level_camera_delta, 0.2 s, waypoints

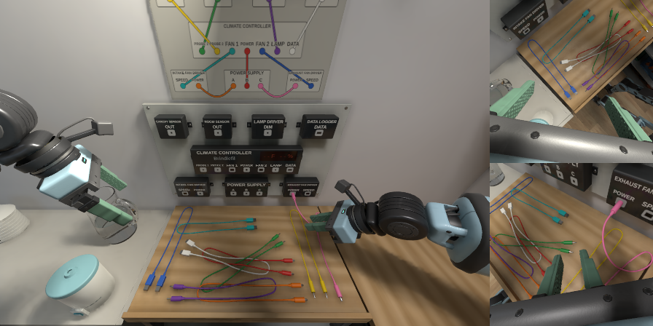R 202 418 307, -53 72 45, 64 -1 77, 27. L -268 263 250, 30 93 21, 58 0 -81, 110. Base. Head 0 34. Camera 580, 0 55 83, 100 0 0

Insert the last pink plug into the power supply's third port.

R505506486500475498500 L500501500500500500500 B500500500
